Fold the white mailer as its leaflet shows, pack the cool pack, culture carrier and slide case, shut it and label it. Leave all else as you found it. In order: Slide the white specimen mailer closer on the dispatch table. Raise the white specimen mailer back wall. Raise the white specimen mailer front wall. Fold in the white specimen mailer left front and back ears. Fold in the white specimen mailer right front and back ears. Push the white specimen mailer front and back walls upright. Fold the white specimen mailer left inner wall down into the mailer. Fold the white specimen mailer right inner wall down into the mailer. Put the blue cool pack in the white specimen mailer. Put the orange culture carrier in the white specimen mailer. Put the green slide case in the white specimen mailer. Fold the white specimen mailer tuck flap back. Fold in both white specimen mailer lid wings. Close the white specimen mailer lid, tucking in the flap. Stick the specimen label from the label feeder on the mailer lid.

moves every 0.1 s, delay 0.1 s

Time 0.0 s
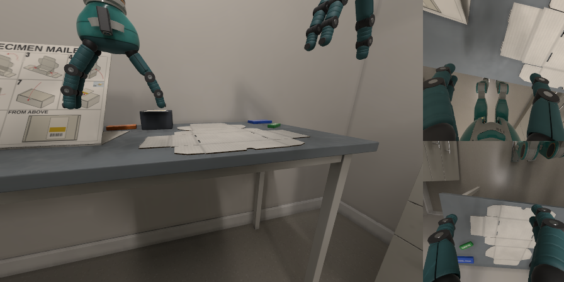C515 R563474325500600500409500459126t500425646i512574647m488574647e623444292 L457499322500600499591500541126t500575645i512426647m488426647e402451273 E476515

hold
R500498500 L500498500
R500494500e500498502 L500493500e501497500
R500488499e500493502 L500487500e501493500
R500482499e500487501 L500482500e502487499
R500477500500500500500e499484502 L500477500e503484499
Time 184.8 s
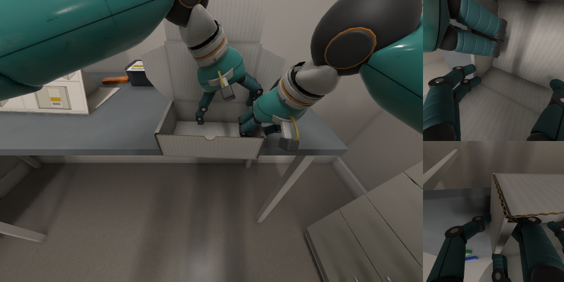C545 R529560316486591539401488492005t500489644i512512646m488510646e595528251 L518549326544587524411546498116t500600627i512462647m488471647e429511276 E500545

R500497501t500516492i500490496m500486494 L499476499t500489509
R501496501 L495458496
Ri500490496m500485493 L485453490t500489508
L468466482499501501500t500484511
L454480475497502501500t500478509
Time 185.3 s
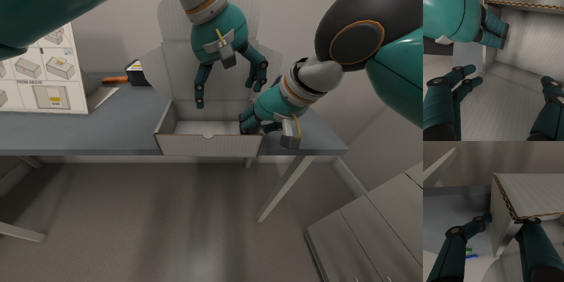C545 R529559316485590540401487492004t500490643i512512646m488511646e595527250 L514533324541588524409542497104t500589637i512461647m488473646e427505280 E500545

L447486472497502502500t500474505
L445487471497502502500t500479501e455498479
L445489470496503502500t500482500
L445491471496503503500t500483500
L445491472496503503500t500483500
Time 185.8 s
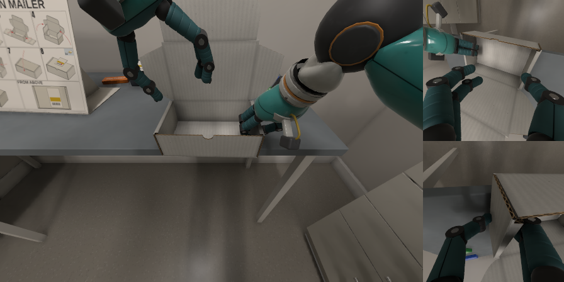C545 R529559316485590540401487492004t500490643i512512646m488510646e595527250 L487524309539590518408540499072t500556645i512461647m488473646e403503270 E500545

L445492472495503502500t500486500
L444496473496503502500t500488500
L442500475496503502500t500488500e458486453
L441502477496502502500t500499500i500502500m500501500e462484448
L446503479496502502500t500494499i500509500m500506499e469482450
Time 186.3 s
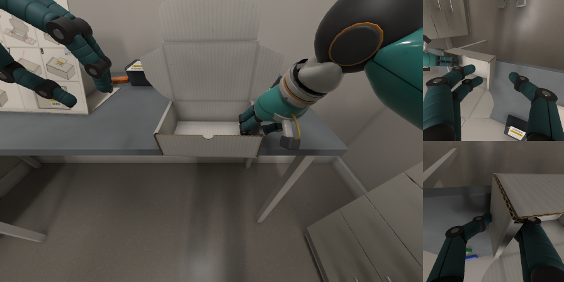C545 R529559316485590540401487492004t500490643i512512646m488510646e595527250 L456521294536593511407536501050t500535646i512461647m488473646e378495249 E500545

L467501488t500495500i500507500m500500501
L489501496t500495500i500510500m500499500
Lt500497500i500505500
Li500505500
hold
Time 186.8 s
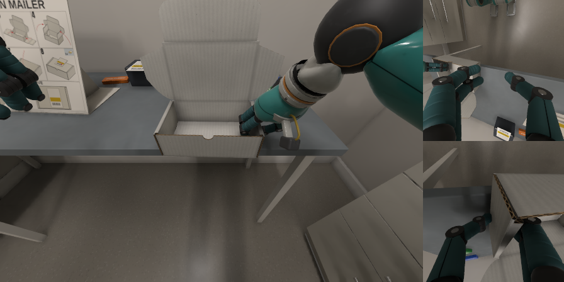C545 R529559316485590540401487492004t500490643i512512646m488510646e595527250 L441521288535594507406535502039t500528646i512471647m488474647e370490235 E500545

hold
hold
R500499500
hold
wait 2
B503500500
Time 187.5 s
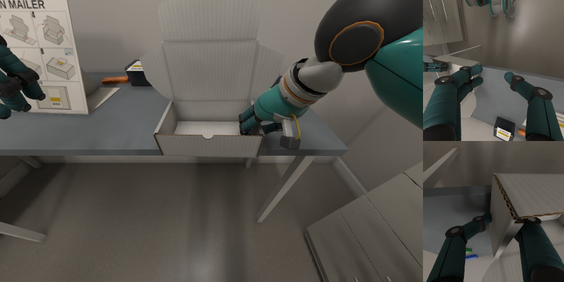C545 R529559316485590540401487492004t500490643i512512646m488510646e595527250 L441521288534594507406534502037t500528645i512473647m488474646e370490235 E500545

B512500500
B525501500
B538502500
R499502503 B549502500
B556502500
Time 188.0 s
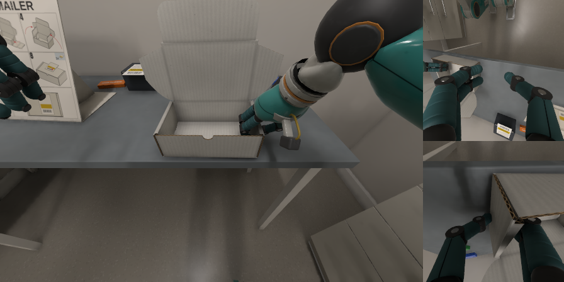C545 R529559316485590540401487492004t500490643i512512646m488511646e595528248 L441521288534594507406534502037t500528645i512473647m488474646e370490233 E500545

B560502500
B561502500
B560502501
B555502501
B548502500
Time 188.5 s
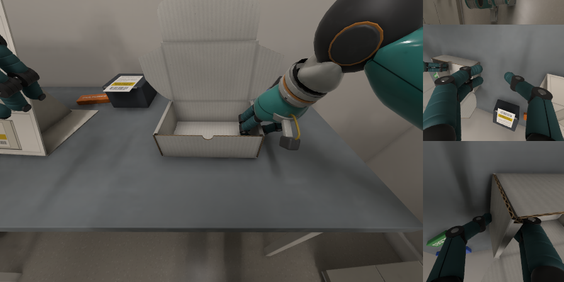C545 R529559316485590540401487492004t500490643i512512646m488510646e595527247 L441521288534594507406534502037t500528645i512473647m488474646e370490232 E500545

B538502500
B526501500
B512500500
hold
hold
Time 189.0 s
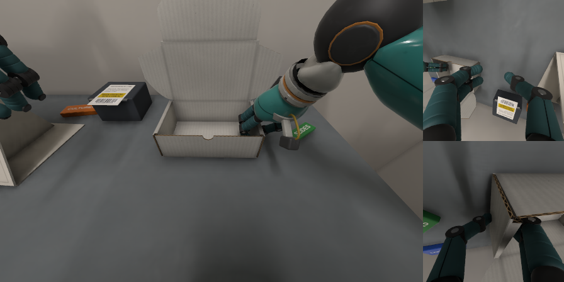C545 R529559316485591540401487492004t500490643i512512646m488510646e595527250 L441522288534594506406534502037t500528645i512473647m488474646e370490234 E500545

hold
hold
hold
hold
hold
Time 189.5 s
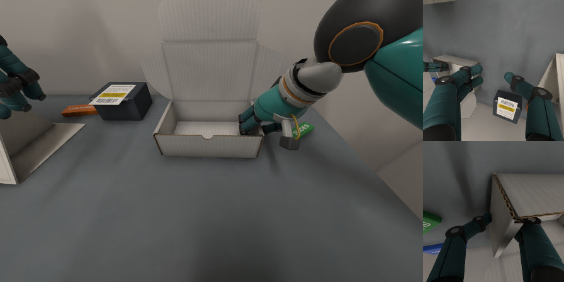C545 R529559316485590540401487492004t500490643i512512646m488510646e595527250 L441521288534594507406534502037t500528645i512473647m488474646e370490235 E500545

R500501501500499500500
R500503502500498500500
R500504503500497500500
R501503502t500514493i500489496
R500501501500499500500
